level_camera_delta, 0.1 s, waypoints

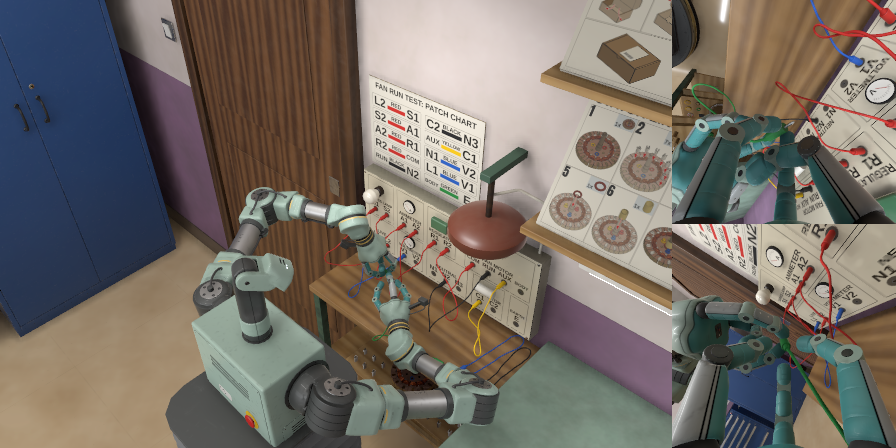R 60 1355 1391, -9 -14 99, -1 99 14, 33, tips 0 -24 146, 22 12 146, -21 12 147. L 53 1343 1432, 37 92 12, -6 -10 99, 18, tips 0 -28 100, 12 -5 145, -11 -2 145. Base. Camera 1551, -4 63 78, 100 7 0

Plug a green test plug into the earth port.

R502500516505479484485t500510500i495496500m507496500 L500500501500500500485i492500497m509502495 B500500500
